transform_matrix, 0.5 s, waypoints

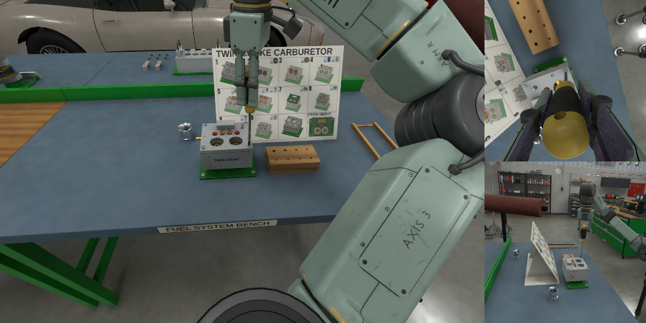R 652 94 1120, 0 0 -100, -100 7 0, 30. Base. Head 13 45. Camera 236 18 1333, 69 15 -70, 22 -98 0
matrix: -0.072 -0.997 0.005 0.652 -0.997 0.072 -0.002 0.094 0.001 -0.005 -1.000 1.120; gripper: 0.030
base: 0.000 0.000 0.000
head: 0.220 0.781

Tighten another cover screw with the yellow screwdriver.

matrix: -0.848 -0.529 -0.001 0.653 -0.529 0.848 -0.004 0.092 0.003 -0.002 -1.000 1.118; gripper: 0.023
